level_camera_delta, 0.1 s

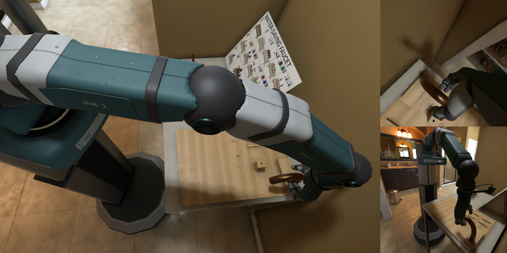R 361 626 146, -3 80 60, 4 60 -80, 46, tips 15 16 124, 24 78 125, 6 78 125. Base. Camera 772, 2 88 47, 100 -2 0

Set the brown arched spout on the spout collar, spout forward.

R499507500500500500500t500500500i500500500m500500500 B500500500
